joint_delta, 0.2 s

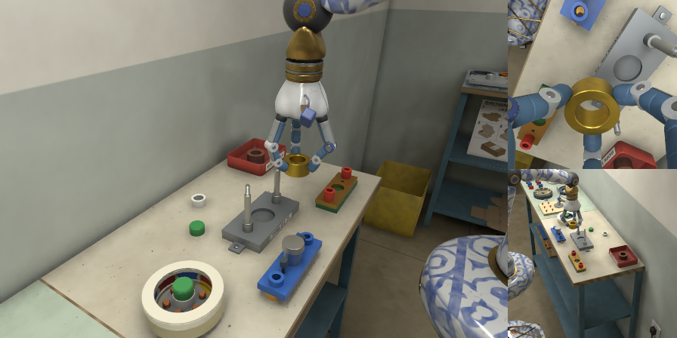R joints -3 13 11 100 -3 66 15, 475 89 147, 0 -1 -100, 100 0 0, 41, tips 0 -29 145, 24 14 145, -25 15 146. Torso joints 465. Base. Camera 252 610 431, 46 -75 -47, -86 -52 0

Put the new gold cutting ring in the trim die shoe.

R483569501396486535517485t500523489i472484484m530482483 B500500500
